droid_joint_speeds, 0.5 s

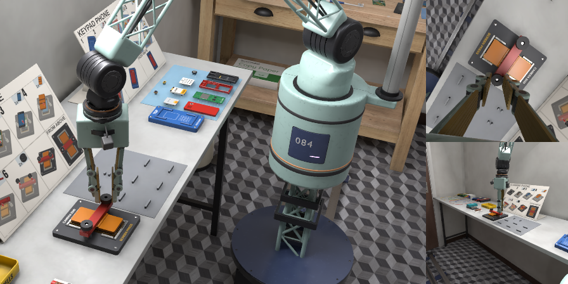R joints 31 44 96 0 40 122, 732 -426 78, 0 0 -100, 45 -89 0, 29. Torso joints 150. Camera 1781 153 1051, -79 -23 -56, -32 94 7

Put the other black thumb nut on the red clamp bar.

[0.00, 0.00, 0.00, 0.00, 0.00, 1.45, 0.78, 0.000]
